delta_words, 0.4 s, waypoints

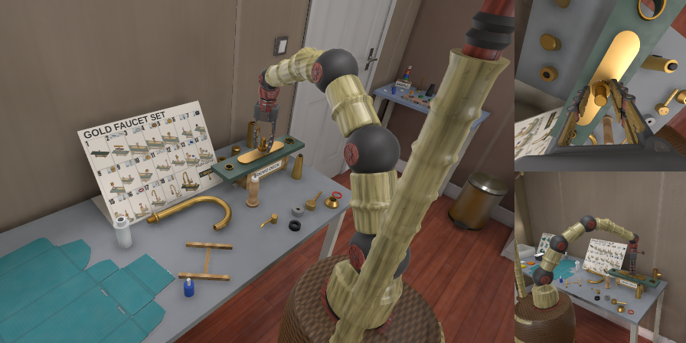R 85 669 1149, 0 100 0, 97 0 -23, 43. Base. Camera 818, 5 57 82, 100 -9 0

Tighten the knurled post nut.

R right 1 ccw 20 close 15 B500500500
